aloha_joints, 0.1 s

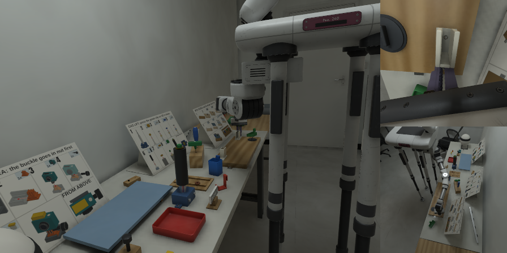R joints 53 85 97 42 88 81 157, 433 -663 45, 0 0 -100, 95 31 0, 7. Torso joints 658. Base. Camera 49 978 517, 41 -88 -23, -91 -41 -7
[0.919, 1.480, 1.695, 0.736, 1.538, 1.421, 2.740, 0.06, 0.658, 0.000, 0.000, 0.000]

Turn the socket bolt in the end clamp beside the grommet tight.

[0.914, 1.485, 1.694, 0.745, 1.537, 1.426, 2.737, 0.20, 0.659, 0.000, 0.000, 0.000]
